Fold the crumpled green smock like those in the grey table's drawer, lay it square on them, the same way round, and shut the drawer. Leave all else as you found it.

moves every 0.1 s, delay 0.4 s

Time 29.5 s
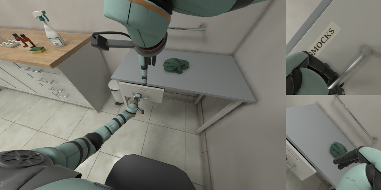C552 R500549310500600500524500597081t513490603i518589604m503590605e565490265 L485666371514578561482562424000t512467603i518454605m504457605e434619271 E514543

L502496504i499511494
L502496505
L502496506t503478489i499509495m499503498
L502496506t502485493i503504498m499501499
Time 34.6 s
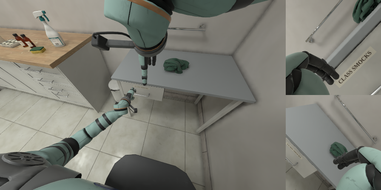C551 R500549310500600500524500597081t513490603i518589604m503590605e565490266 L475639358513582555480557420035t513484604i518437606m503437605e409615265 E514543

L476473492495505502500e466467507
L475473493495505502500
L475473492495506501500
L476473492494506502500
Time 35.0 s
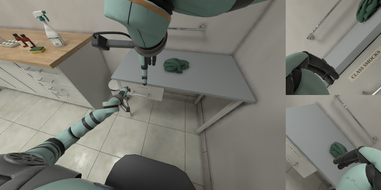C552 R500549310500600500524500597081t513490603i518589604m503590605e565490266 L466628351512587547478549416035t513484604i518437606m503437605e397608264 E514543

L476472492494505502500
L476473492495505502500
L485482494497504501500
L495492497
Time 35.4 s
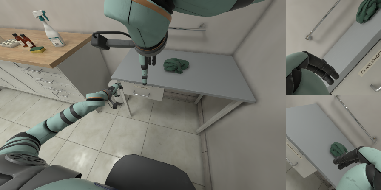C552 R500549310500600500524500597081t513490603i518589604m503590605e566490265 L454617347514591539469542414035t513484604i518437606m503437605e382592265 E514543

hold
L501499500
hold
R501495498 L501495499
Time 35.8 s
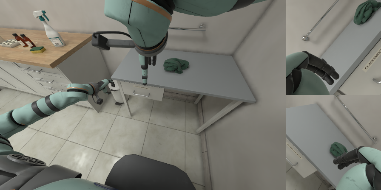C552 R501549310500600500524500597081t513490603i518589604m503590605e566490266 L445607344514594532462535414035t513484604i518437606m503437605e372572265 E514543

R500489497e497490496 L500488498e501493500
R500482497501500500500e496481493 L500481498e502488498
R500477496e496477492 L500477497e502484498
R501475497e497477492 L501474497e502482499
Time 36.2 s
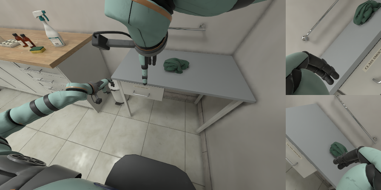C552 R501549310500600500524500597081t513490603i518589604m503590605e566490265 L445607344514594531462534414035t513484604i518437606m503437605e371571264 E514543

R501475499e497478493 L501474499e502481500
R502478500e497480495 L501478500e502483499
R502481500e497481496 L501480500e502484499
R501480499e497481496 L501479499e502484499
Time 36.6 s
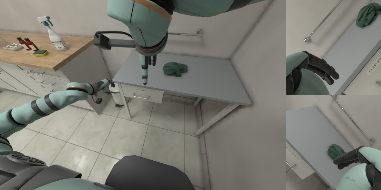C550 R501548312500600501524499597081t513490603i518589604m503590605e565489265 L446606347514594532462535414035t513484604i518437606m503437605e372572267 E514543

R501481498e497481497 L501481499e502485498
R501479498e497480497 L500479499e502483498
R501479499e497480497 L500478498e502482498
R501480499e497480497 L501479498e502482499
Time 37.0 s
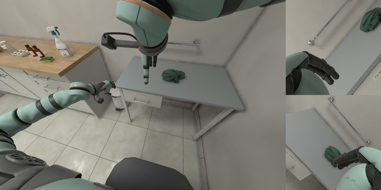C548 R503549317500600500524500597081t513490603i518589604m503590605e566490267 L447607352514594531462535414035t513484604i518437606m503437605e374575272 E514543

R501480499e497480497 L501480499e502482500
R501480500e497481498 L501480500e502482499
R501480500e497481498 L501480499e502482499
R501482499e497481498 L501482499e502484499
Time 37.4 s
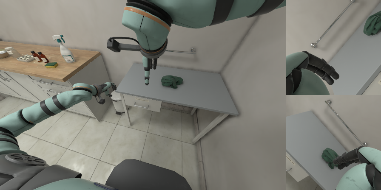C546 R504550321500600500524500597081t513490603i518589604m503590605e566491269 L448608356514594531462535414035t513484604i518437606m503437605e376577275 E514543

R501487499e498484500 L501487499e503488498
R502494499499500500500e498491501
hold
hold
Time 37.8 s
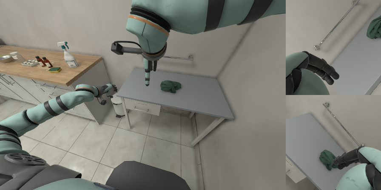C545 R505552325500600500524500597081t513490603i518589604m503590605e566492271 L449610360514594531462535414035t513484604i518437606m503437605e378579278 E514543

hold
hold
hold
B504500500
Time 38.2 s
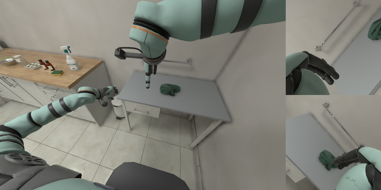C544 R505555327500600499524501597081t513490603i518589604m503590605e565493272 L450613361514594531462534414035t513484604i518437606m503437605e379582279 E514543

B511501500
R501499501 B520502500
B529502500
B537503500
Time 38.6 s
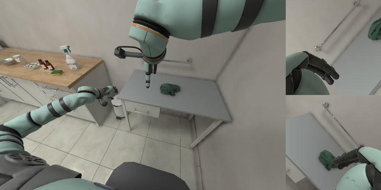C544 R505554327500600499524501597081t513490603i518589604m503590605e565492272 L450612361514594531462534414035t513484604i518437606m503437605e379581278 E514543

B544503500
B550504500
B556504500
B560504500
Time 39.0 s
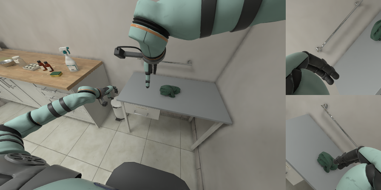C544 R505554327500600500524500597081t513490603i518589604m503590605e566493274 L450612362514594532462535415035t513484604i518437606m503437605e379581281 E514543

B562505500
B563505500
B564505500
B562505500
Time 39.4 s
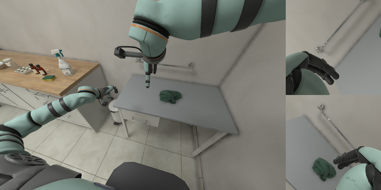C544 R505554327500600499524500597081t513490603i518589604m503590605e565493273 L450612362514594532462535414035t513484604i518437606m503437605e379581279 E514543

B559505500
B556504500
B551504500
B544503500
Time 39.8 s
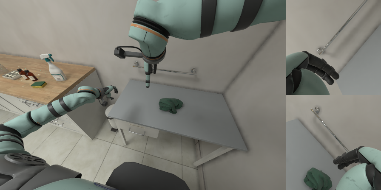C544 R505554327500600499524501597081t513490603i518589604m503590605e565492272 L450612361514594531462534414035t513484604i518437606m503437605e379581279 E514543

B537503500
B529502500
B521502500
B512501500
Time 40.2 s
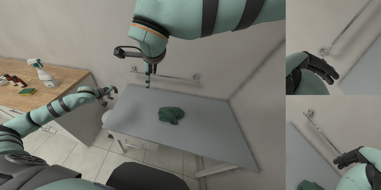C544 R505554326500600499524501597081t513490603i518589604m503590605e565492270 L449612361514594531462534414035t513484604i518437606m503437605e378581277 E514543

hold
hold
B500500500
E486504
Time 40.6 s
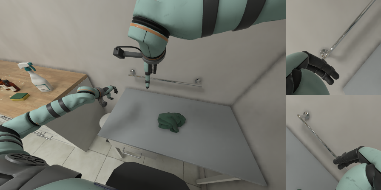C544 R505554326500600499524501597081t513490603i518589604m503590605e565492270 L449612360514594531462534414035t513484604i518437606m503437605e378581276 E514543

E461512
E435519
E426521
E439517
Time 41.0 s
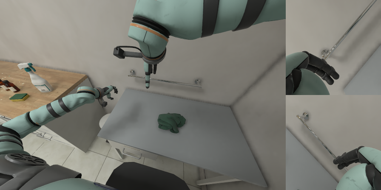C544 R505554326500600500524500597081t513490603i518589604m503590605e565492272 L449612361514594532462535414035t513484604i518437606m503437605e379581279 E514543

hold
hold
hold
hold
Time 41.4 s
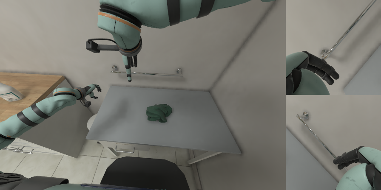C548 R483553326500600499502501600081t513490603i518589604m503590605e554491286 L421611348507594534481534408035t513484604i518437606m503437605e371580251 E501547

hold
hold
hold
R501499497500500501500
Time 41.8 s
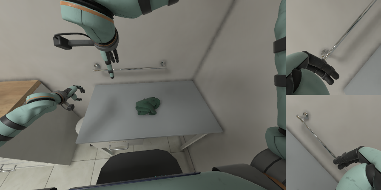C550 R471552324500600500490500600081t513490603i518589604m503590605e546490293 L407610338503594534493535406035t513484604i518437606m503437605e368579237 E494549

R496501496498500503500
R489505493494499507500
R480509489489499512500
R471511484484500518500e498520517
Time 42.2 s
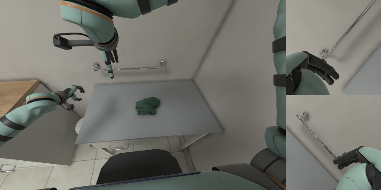C550 R471552324500600499490501599081t513490603i518589604m503590605e546490293 L407610338503594534493534406035t513484604i518437606m503437605e368579236 E494549

R464510478479501523500e498526520
R458504473473503528500e500535525
R455496472466506533500e501543528
R455485474459509537500e503551528
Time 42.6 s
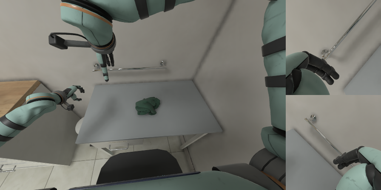C550 R465555321490599490489509599081t513490603i518589604m503590605e546494297 L407610338503594534493535406035t513484604i518437606m503437605e368579236 E494549

R459473479451513540500e505558526
R467462489441517542500e506566523
R478456504434518541500e507574518
R492458522428519540500e507576511
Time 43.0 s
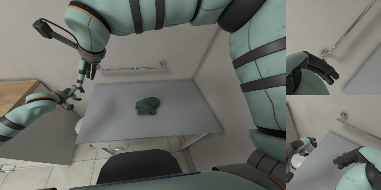C550 R445556309452575455483542589081t513490603i518589604m503590605e545508307 L407610338503594534493535406035t513484604i518437606m503437605e369579236 E494549

R507466539424519538500e508577503
R521477553422517537500
R535498566421517537500
R547520575422517538500e508572482
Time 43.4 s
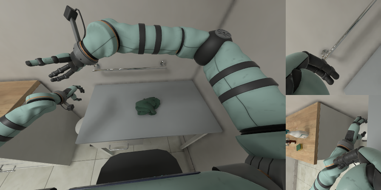C550 R428538304418485445459583538081t513490603i518589604m503590605e547535316 L407609338503594534493535406035t513484604i518437606m503437605e368579236 E494549

R556542575424518539500e506571475
R562564569427520539500e505565469
R566582555432522539500e505558465
R568594538437525537500e505553462
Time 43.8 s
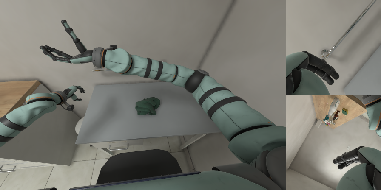C550 R436528331443424531418548467081t513490603i518589604m503590605e551566315 L407610338503594534493534406035t513484604i518437606m503437605e368579236 E494549

R569600521442527535500e505547460
R570602506446529534500e506541458
R570599493450531533500e508535458
R569591483455531531500e511529460
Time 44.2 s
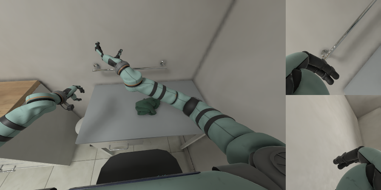C550 R464557363495486599408461490081t513490603i518589604m503590605e555594303 L407610338503594534493534406035t513484604i518437606m503437605e368579236 E494549

R563576478462529528500e512523464
R554559478470526523500e512516470
R543543480478521517500e510511477
R531529484485516512500e507507483
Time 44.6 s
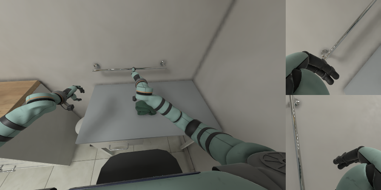C550 R495604367518568571449445566081t513490603i518589604m503590605e559612285 L407610338503594534493535406035t513484604i518437606m503437605e368579236 E494549

R519517489491510508500e504504490
R509506494495505504500
R503500498
hold
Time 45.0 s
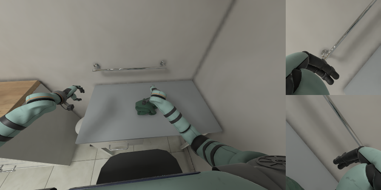C550 R518633357506596526496474596081t513490603i518589604m503590605e565620272 L407610338503594534493535406035t513484604i518437606m503437605e368579236 E494549

hold
hold
hold
hold
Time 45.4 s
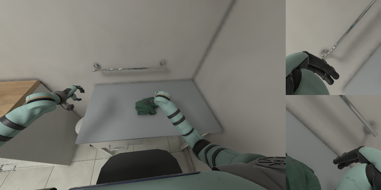C550 R523638354501599517508483598081t513490603i518589604m503590605e566621269 L406610338503594534493534406035t513484604i518437606m503437605e368579236 E494549

R502497499
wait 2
R501500499
R499505500499503500500t500506501i500494501m500494500
R497510501498505500500t500511501i500489501m500488500e496498505
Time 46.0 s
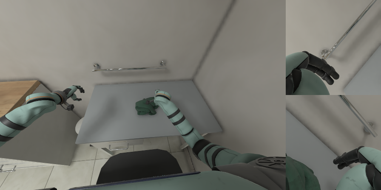C550 R523637354501599517508483598081t513490603i518589604m503590605e566621269 L407610338503594534493534406035t513484604i518437606m503437605e368579236 E494549

R496512502498506500500t500508501i500488501m500488500e501496509
R497513502498507501500t500505500i500496500m500495500e501495511
R497513502497507501500t500505500i500497500m500496500e499496510
R496512502497506501500t500507501i500497500m500498500e494497508
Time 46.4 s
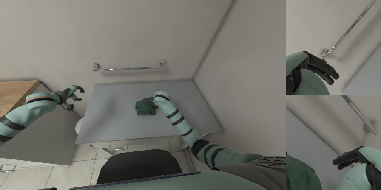C550 R522639354502599516510484598081t513493604i518585605m503587605e565621269 L406610338503594534493535406035t513484604i518437606m503437605e368579236 E494549

R496512502498506501500t500502500i500499500e494497507
R497512501498506500500t500505500i500497500m500498500e497495509
R499511500498504500500t500511500i500493500m500496500e499497506
R500509500t500501500i500499500m500499500e500499502
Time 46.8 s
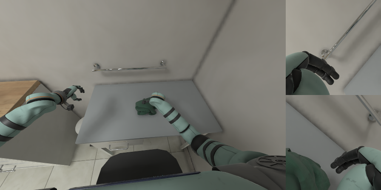C550 R520646355502599512521488597064t513501605i518577606m503577605e565619273 L407610338503594534493534406035t513484604i518437606m503437605e368579236 E494549

R501508500t500496500i500502500m500501500
R502508499
R501508499m500501500
R501508499
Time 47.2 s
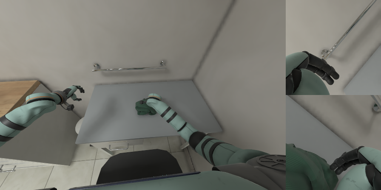C550 R519652356503600508528491596051t513509605i518572606m504574605e563618276 L407610338503594534493534406035t513484604i518437606m503437605e368579236 E494549

R501508499
R501507499
R501504499
Rt500504500i500498500m500498500
